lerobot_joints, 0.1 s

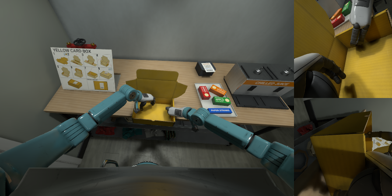R joints 25 39 -57 88 44 -18 -58, 479 -170 786, 64 -8 -76, 12 99 0, 4, tips 14 39 123, 21 57 125, 4 58 124. L joints 39 9 -52 70 43 -53 -19, 490 -2 814, 0 1 -100, -54 84 1, 64, tips 16 -8 124, 21 -87 125, 4 -86 126. Torso joints 384. Base. Head 0 54. Camera 117 0 1430, 58 0 -81, 0 -100 0
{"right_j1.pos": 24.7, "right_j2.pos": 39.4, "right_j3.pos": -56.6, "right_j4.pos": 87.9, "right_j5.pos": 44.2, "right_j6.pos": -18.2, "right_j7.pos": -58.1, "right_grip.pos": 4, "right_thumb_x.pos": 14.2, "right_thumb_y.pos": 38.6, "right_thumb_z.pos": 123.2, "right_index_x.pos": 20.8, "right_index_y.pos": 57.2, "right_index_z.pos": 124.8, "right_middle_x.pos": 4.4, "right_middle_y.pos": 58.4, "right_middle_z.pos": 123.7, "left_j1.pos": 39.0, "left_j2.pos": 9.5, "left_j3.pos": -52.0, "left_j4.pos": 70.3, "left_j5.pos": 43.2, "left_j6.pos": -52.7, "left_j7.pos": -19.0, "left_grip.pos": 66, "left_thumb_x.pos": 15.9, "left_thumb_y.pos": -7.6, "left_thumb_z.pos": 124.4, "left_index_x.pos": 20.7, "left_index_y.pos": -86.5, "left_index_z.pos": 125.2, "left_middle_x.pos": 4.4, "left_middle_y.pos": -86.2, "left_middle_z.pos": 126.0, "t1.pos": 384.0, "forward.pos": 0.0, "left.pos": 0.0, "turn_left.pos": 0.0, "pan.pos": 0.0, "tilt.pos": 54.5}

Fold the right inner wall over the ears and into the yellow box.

{"right_j1.pos": 33.5, "right_j2.pos": 40.7, "right_j3.pos": -64.2, "right_j4.pos": 85.1, "right_j5.pos": 59.7, "right_j6.pos": -23.2, "right_j7.pos": -60.7, "right_grip.pos": 0, "right_thumb_x.pos": 16.7, "right_thumb_y.pos": 58.4, "right_thumb_z.pos": 114.7, "right_index_x.pos": 19.8, "right_index_y.pos": 42.1, "right_index_z.pos": 118.7, "right_middle_x.pos": 4.5, "right_middle_y.pos": 54.1, "right_middle_z.pos": 122.0, "left_j1.pos": 38.9, "left_j2.pos": 13.9, "left_j3.pos": -50.2, "left_j4.pos": 83.2, "left_j5.pos": 41.7, "left_j6.pos": -60.7, "left_j7.pos": -12.1, "left_grip.pos": 67, "left_thumb_x.pos": 16.0, "left_thumb_y.pos": -7.6, "left_thumb_z.pos": 124.4, "left_index_x.pos": 20.7, "left_index_y.pos": -86.5, "left_index_z.pos": 125.2, "left_middle_x.pos": 4.4, "left_middle_y.pos": -86.1, "left_middle_z.pos": 125.0, "t1.pos": 384.2, "forward.pos": 0.0, "left.pos": 0.0, "turn_left.pos": 0.0, "pan.pos": 0.0, "tilt.pos": 54.5}
